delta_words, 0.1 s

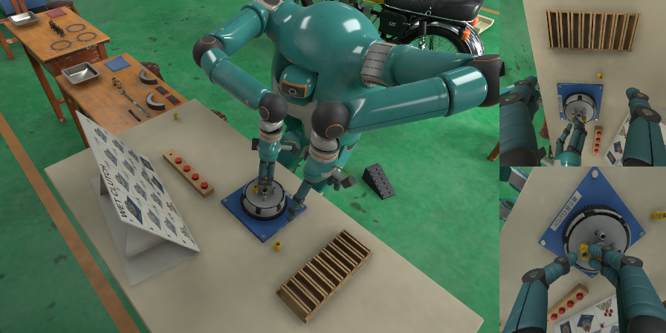R 54 747 673, -5 100 -6, -6 -7 -100, 16, tips 0 -17 145, 12 16 146, -12 16 147. L 160 643 511, 1 100 -1, -76 0 -65, 126, tips 0 76 145, 12 -74 146, -12 -74 147. Base. Camera 848, 1 72 69, 100 -1 0

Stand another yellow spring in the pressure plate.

R left 1 up 13 away 1 tipaway 0 open 11t500495500i500506500m500506500 L right 0t500500499i500501500m500501500 B500500500
